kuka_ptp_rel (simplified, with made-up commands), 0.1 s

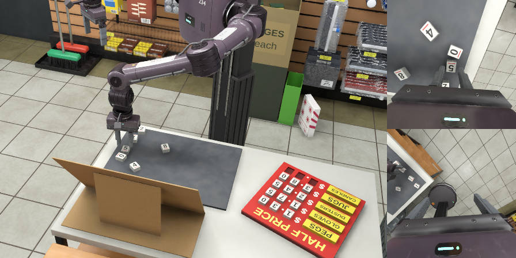R joints -38 142 53 107 -77 36 150, 463 -203 331, 0 0 -100, 0 -100 0, 110. L joints 88 19 -110 73 -70 4 7, 544 106 52, 0 0 -100, 68 -73 0, 34. Torso joints 774. Base. Camera 1156 1171 1084, -52 -59 -62, -77 63 5

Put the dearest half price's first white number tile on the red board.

L: PTP_REL {A1 0.01, A2 0.18, A3 -0.01, A4 0.13, A5 0.01, A6 -0.03, A7 -0.05}
